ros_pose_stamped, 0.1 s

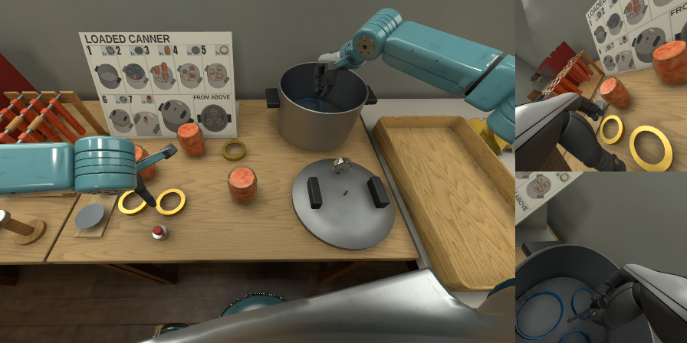R 656 -320 942, 4 -1 -100, 100 7 4, 11, tips 15 31 124, 24 57 125, 6 57 125. L 438 206 900, 0 -1 -100, -72 -69 0, 83, tips 15 3 125, 24 -95 126, 6 -96 125. Base. Camera 150 -15 1322, 56 -12 -82, -21 -98 0
right_pose: {position: {x: 0.6562, y: -0.3204, z: 0.9420}, orientation: {x: 0.682, y: 0.731, z: 0.009, w: 0.016}}
right_gripper: {position: 0.0114}
right_thumb: {thumb_x: 0.0153, thumb_y: 0.0308, thumb_z: 0.1239}
right_index: {index_x: 0.0237, index_y: 0.0571, index_z: 0.1252}
right_middle: {middle_x: 0.0055, middle_y: 0.0573, middle_z: 0.1253}
left_pose: {position: {x: 0.4384, y: 0.2063, z: 0.8998}, orientation: {x: 0.920, y: -0.392, z: 0.002, w: 0.003}}
left_gripper: {position: 0.0830}
left_thumb: {thumb_x: 0.0151, thumb_y: 0.0025, thumb_z: 0.1247}
left_index: {index_x: 0.0237, index_y: -0.0954, index_z: 0.1256}
left_middle: {middle_x: 0.0062, middle_y: -0.0956, middle_z: 0.1254}
base: {forward: 0.0000, left: 0.0000, turn_left: 0.000}

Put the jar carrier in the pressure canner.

right_pose: {position: {x: 0.6562, y: -0.3204, z: 0.9360}, orientation: {x: 0.682, y: 0.731, z: 0.009, w: 0.017}}
right_gripper: {position: 0.0000}
right_thumb: {thumb_x: 0.0159, thumb_y: 0.0470, thumb_z: 0.1188}
right_index: {index_x: 0.0220, index_y: 0.0483, index_z: 0.1221}
right_middle: {middle_x: 0.0053, middle_y: 0.0487, middle_z: 0.1214}
left_pose: {position: {x: 0.4402, y: 0.2582, z: 0.8958}, orientation: {x: 0.947, y: -0.323, z: -0.003, w: -0.001}}
left_gripper: {position: 0.0831}
left_thumb: {thumb_x: 0.0149, thumb_y: 0.0023, thumb_z: 0.1247}
left_index: {index_x: 0.0237, index_y: -0.0957, index_z: 0.1256}
left_middle: {middle_x: 0.0061, middle_y: -0.0951, middle_z: 0.1253}
base: {forward: 0.0000, left: 0.0001, turn_left: 0.000}
